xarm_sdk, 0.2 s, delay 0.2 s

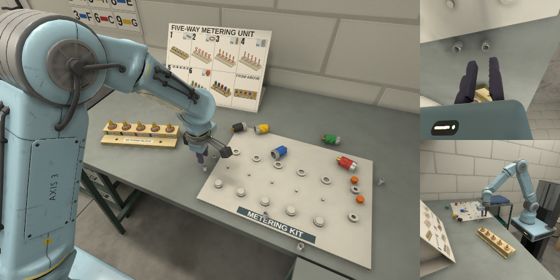R 518 -70 64, 1 0 -100, -100 0 -1, 20. Base. Camera 118 -313 599, 63 33 -70, 42 -91 -5
arm.set_servo_cartesian([517.7, -69.8, 63.7, -179.2, 0.0, -90.1])
arm.set_gripper_position(237)
base.move(0.0, 0.0, 0.0)

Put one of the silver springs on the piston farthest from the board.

arm.set_servo_cartesian([516.0, -74.1, 45.8, -179.3, -0.1, -90.1])
base.move(0.0, 0.1, 0.0)
